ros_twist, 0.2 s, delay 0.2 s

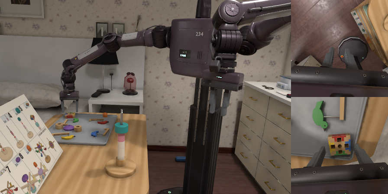R 347 -698 53, 0 0 -100, 76 -65 0, 72. L 457 280 308, 0 0 -100, 0 -100 0, 26. Base. Camera 1135 534 520, -76 -61 -25, -63 77 4

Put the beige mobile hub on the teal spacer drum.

right_twist: {linear: {x: -0.003, y: -0.002, z: -0.025}, angular: {x: -0.02, y: 0.00, z: 0.00}}
right_gripper: {position: 0.032}
left_twist: {linear: {x: 0.002, y: -0.002, z: 0.000}, angular: {x: 0.00, y: 0.00, z: 0.00}}
left_gripper: {position: 0.026}
cmd_vel: {linear: {x: 0.000, y: 0.000}, angular: {z: 0.00}}
